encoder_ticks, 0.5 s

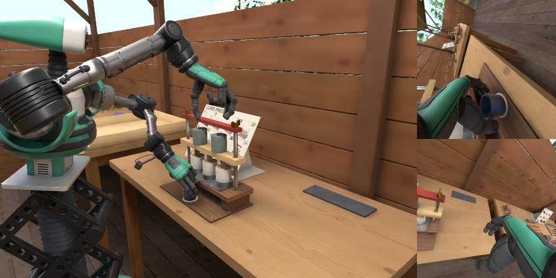R joints 131 66 -97 110 -95 81 -135, 510 -259 388, 0 0 -100, 100 -1 0, 60, tips 15 9 124, 23 84 125, 6 84 125, -10 40 66, -21 39 59. L joints 75 40 -99 120 19 -55 26, 447 13 47, 45 21 -87, -41 91 0, 64, tips 15 -7 125, 24 -85 125, 6 -86 126, -10 -40 62, -22 -40 56. Torso joints 239. Base. Camera 419 -1037 553, 10 95 -28, 99 -11 -3
3539,2804,945,3298,966,2969,507,60,15,9,124,23,84,125,6,84,125,-10,40,66,-21,39,59,2903,2508,919,3418,2268,1419,2345,64,15,-7,125,24,-85,125,6,-86,126,-10,-40,62,-22,-40,56,239,0,0,2048

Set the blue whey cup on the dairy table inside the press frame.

3539,2805,945,3298,966,2969,507,60,15,9,124,23,84,125,6,84,125,-10,40,66,-21,39,59,2925,2510,934,3443,2304,1394,2334,64,15,-7,125,24,-86,125,6,-87,126,-10,-41,66,-22,-40,58,239,0,0,2048
